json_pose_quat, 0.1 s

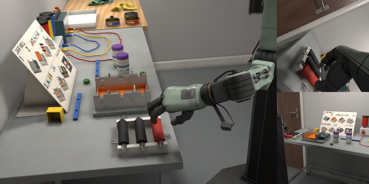R 523 -116 84, -12 -60 -79, 71 -61 36, 44, tips 19 24 148, 30 87 150, 8 87 149, -13 48 80. Base. Camera 1210 492 646, -62 -65 -45, -70 71 -5
{"arm": {"position": [0.523, -0.116, 0.084], "rotation": [0.271, 0.881, 0.347, -0.176], "gripper": 0.044, "thumb": [0.019, 0.024, 0.148], "index": [0.030, 0.087, 0.150], "middle": [0.008, 0.087, 0.149], "ring": [-0.013, 0.048, 0.080]}, "base": [0.000, 0.000, 0.000]}

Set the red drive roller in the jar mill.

{"arm": {"position": [0.524, -0.115, 0.082]}}
